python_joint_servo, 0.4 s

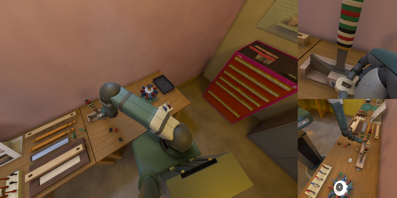R joints -41 69 97 -32 43, 498 422 99, -7 49 -87, 99 13 0, 13, tips 17 26 107, 17 65 108, 7 44 69. Torso joints 780. Base. Camera 6 150 978, 50 -18 -84, -33 -94 0
arm.servo_j([-0.711, 1.208, 1.699, -0.567, 0.754])
arm.gripper.move(0.013)
arm.move_thumb(0.017, 0.026, 0.107)
arm.move_index(0.017, 0.065, 0.108)
arm.move_middle(0.007, 0.044, 0.069)
torso.move(0.780)
base.move(0.000, 0.000, 0.000)

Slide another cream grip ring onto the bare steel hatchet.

arm.servo_j([-0.700, 0.932, 1.787, -0.362, 0.713])
arm.gripper.move(0.010)
arm.move_thumb(0.017, 0.027, 0.106)
arm.move_index(0.018, 0.061, 0.107)
